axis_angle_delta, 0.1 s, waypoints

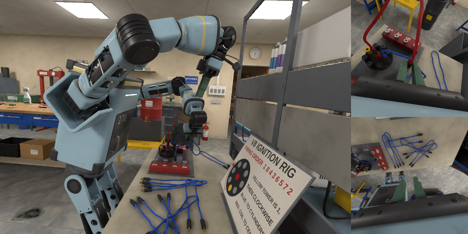R 456 -223 442, -31 -4 -95, 14 -99 0, 21. L 431 167 168, -20 68 -71, 96 29 0, 13. Base. Camera 417 -860 455, -7 98 -16, 100 8 5

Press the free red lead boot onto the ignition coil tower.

right position: 0.0 0.0 0.0
left position: 0.0 0.0 -0.2; rotation: -0.96 0.10 -0.26 0.4; gripper: 0.0
base: -0.1 0.0 0.0
